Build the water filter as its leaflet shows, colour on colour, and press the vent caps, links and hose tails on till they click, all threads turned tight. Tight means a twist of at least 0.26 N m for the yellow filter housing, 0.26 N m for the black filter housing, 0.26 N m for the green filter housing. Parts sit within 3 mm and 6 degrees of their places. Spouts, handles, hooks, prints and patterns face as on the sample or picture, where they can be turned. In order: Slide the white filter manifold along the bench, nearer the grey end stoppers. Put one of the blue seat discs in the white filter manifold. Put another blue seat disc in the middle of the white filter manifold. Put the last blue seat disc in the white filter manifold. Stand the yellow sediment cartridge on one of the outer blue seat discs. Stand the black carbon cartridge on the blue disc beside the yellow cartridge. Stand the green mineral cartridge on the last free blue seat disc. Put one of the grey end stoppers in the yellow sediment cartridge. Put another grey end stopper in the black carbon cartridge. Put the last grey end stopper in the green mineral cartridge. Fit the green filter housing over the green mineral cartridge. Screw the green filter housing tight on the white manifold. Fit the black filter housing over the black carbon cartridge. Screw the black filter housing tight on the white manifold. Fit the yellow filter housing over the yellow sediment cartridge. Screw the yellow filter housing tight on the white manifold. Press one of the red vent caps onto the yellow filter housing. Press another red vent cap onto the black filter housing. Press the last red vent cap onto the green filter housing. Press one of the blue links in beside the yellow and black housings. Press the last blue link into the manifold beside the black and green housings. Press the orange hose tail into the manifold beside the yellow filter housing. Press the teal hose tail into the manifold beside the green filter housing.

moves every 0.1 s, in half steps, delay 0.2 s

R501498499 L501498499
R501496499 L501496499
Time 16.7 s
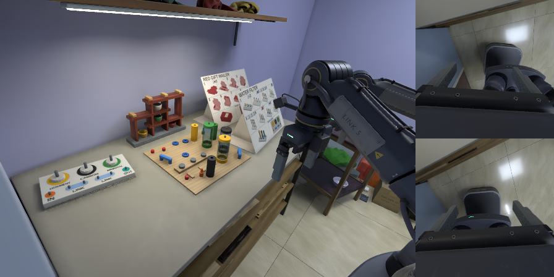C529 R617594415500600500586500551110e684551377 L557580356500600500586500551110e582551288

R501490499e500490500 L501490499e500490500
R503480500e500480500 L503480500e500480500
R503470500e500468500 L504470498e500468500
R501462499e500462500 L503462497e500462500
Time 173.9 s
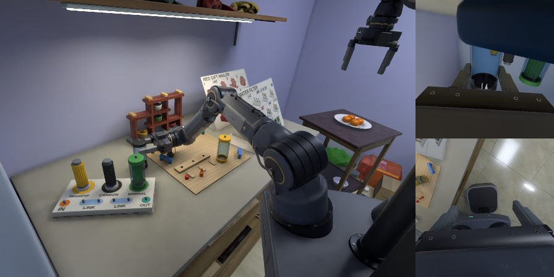C529 R632531438500600500599500487110e661488367 L434623433417500444556500417053e515562427

L501510497
L502510499
L502508499
hold
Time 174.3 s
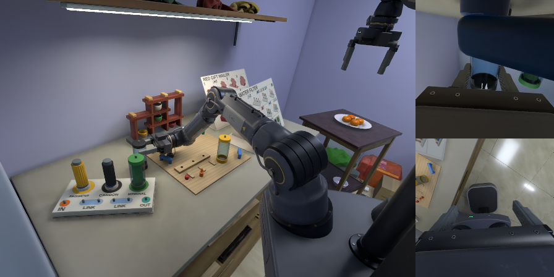C529 R632531438500600500599500487110e661488367 L434625433417501444556500417053e515563427

hold
hold
L503498498502500499524
hold
hold
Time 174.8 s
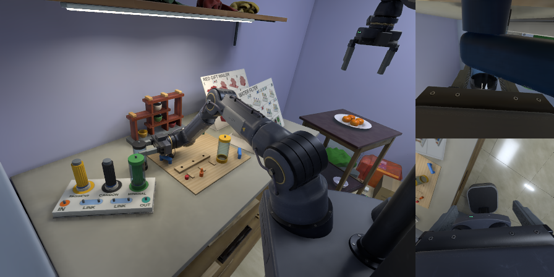C529 R632531438500600500599500487110e661488367 L434625433417501444556500417053e515564427

hold
hold
hold
hold
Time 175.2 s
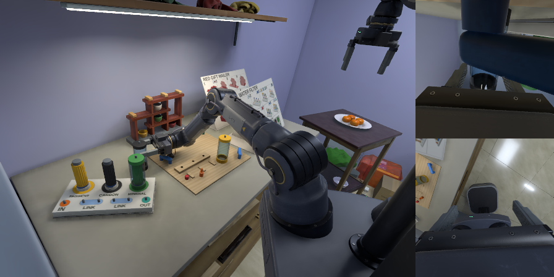C529 R632531438500600500599500487110e661488367 L434625433417501444556500417076e515564427

L501498497
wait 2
L502486499
L502470499
L502450499506500491500
L501440497516498474500
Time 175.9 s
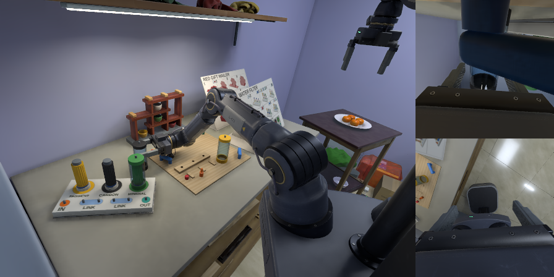C529 R632531438500600500599500487110e661488367 L434625433417501444556500417077e515563427

L502436496529498458500
L503448498538500445500
L504464499547496444500
L504478499554490451500e457412413
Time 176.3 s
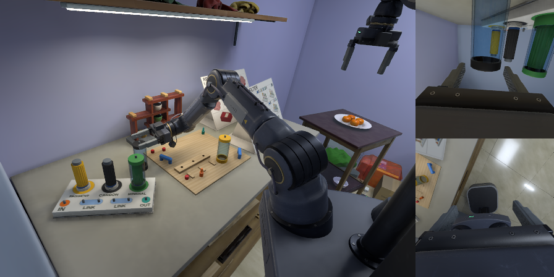C529 R632531438500600500599500487110e661488367 L434614433419521445556500417077e514543423

L506492501559480459500
L506498501564468466500
L506504501563460472500
L506504501558454475500
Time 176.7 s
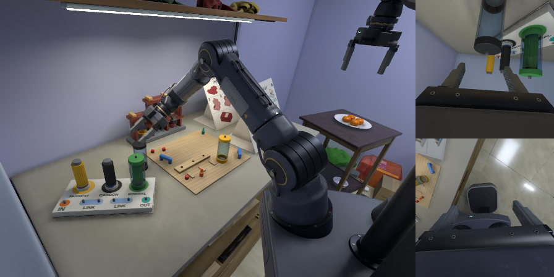C529 R632531438500600500599500487110e661489367 L435609434438566457563509423077e506523406

L506504501554446476500
L507504500548442474500
L507502500544438475500
L507500500536436475500
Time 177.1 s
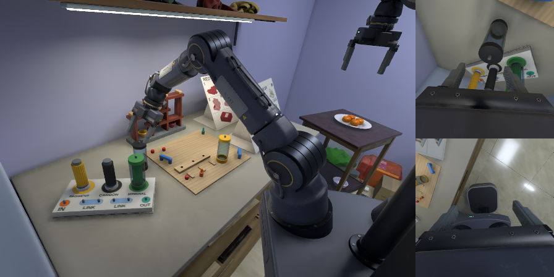C529 R632531438500600500599500487110e661489367 L436610434465590475587522455077e499519395

L504500499532432476500
L504500499527430476500
L503498498521426481500
L502498496512422489500
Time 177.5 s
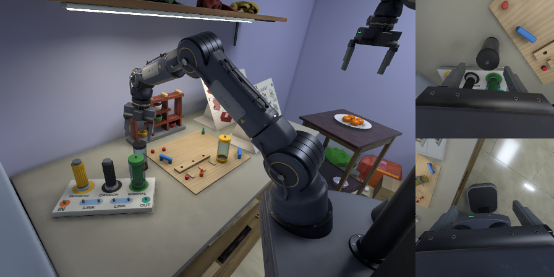C529 R632531438500600500599500487110e661489367 L437611435489599491599511505077e494521389

L501498497505422497500
L502498499502422499500
L501498497500426500500
L501498497500430500500
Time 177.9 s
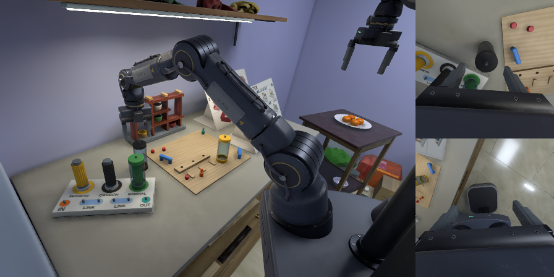C529 R632531438500600500599500487110e661489367 L437611435500600500578500563077e493522389

L501498497500438500500
L502498499500450500500
L501498497500462500500
L502498496500476500500
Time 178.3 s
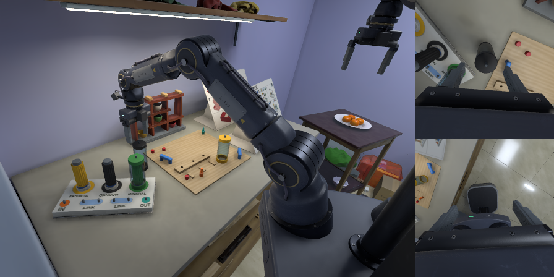C529 R632531438500600500599500487110e661489367 L437611435501600500540500592077e494522391

L503496498500486500500
L502496499
hold
hold
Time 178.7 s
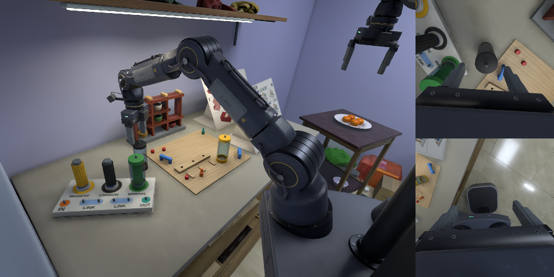C529 R632531438500600500599500487110e661489367 L437611435501600500525500597077e494522391

hold
L504510499501500502500
L507524500
L507538500
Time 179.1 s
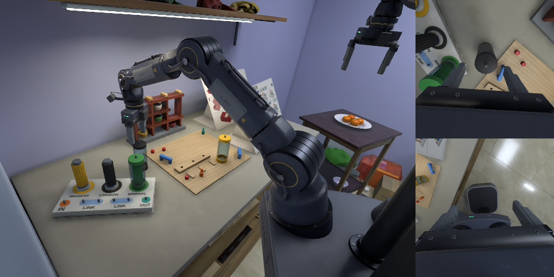C529 R632531438500600500599500487110e661489367 L437611435501600500524500597077e494522391

L504546499498500501500
L502546499
L502538499
L502526496e489514498
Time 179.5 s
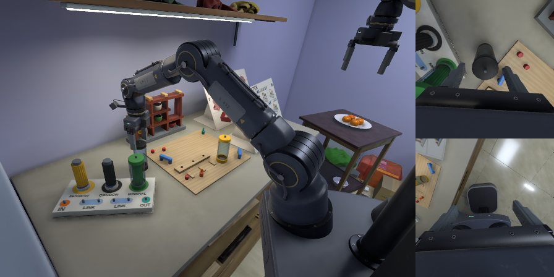C529 R632531438500600500599500487110e661489367 L437621435500600500524501597077e493526393

L502518496
L502508499
L502502499
L502498499
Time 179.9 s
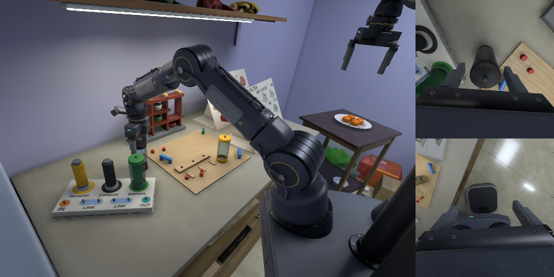C529 R632531438500600500599500487110e661488367 L437626435500600499524501597077e491528393

hold
L501498497500500500473
hold
hold
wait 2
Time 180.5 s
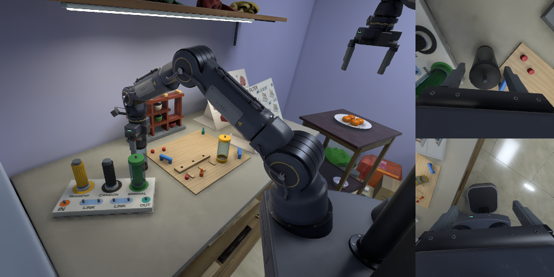C529 R632531438500600500599500487110e661488367 L437626435500600499524501597074e491528393

hold
L503494498
L503480498500500500495
L501460497500496500500
L498434489501486502500
